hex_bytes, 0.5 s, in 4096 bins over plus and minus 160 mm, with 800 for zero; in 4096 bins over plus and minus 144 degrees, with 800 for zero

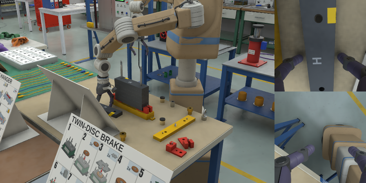R -1 565 1923, 0 100 0, 100 0 -6, 64, tips 0 -19 146, 0 62 147. L -174 693 1359, 0 100 0, -61 0 -79, 65, tips 0 41 146, 0 -41 147. Base. Camera 1510, 0 40 91, 100 1 0

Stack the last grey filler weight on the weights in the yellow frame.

8008008008008008007D78008008008008008008008008008008008009E880078B80180086A801800800800
